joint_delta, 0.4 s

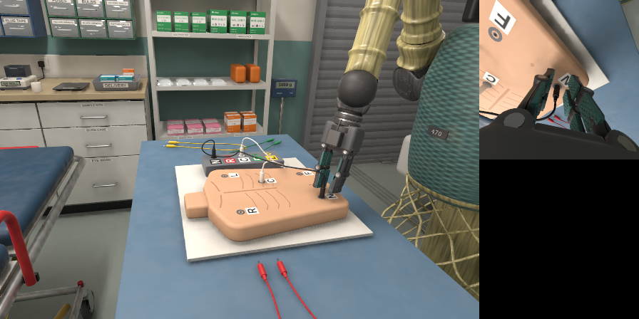R joints 154 -10 26 128 -24 -9 25, 571 37 88, 24 11 -96, -43 90 0, 28. Torso joints 563. Base. Camera 1009 590 435, -32 -86 -40, -94 33 3

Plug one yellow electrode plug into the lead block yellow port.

R522522509508504474497500
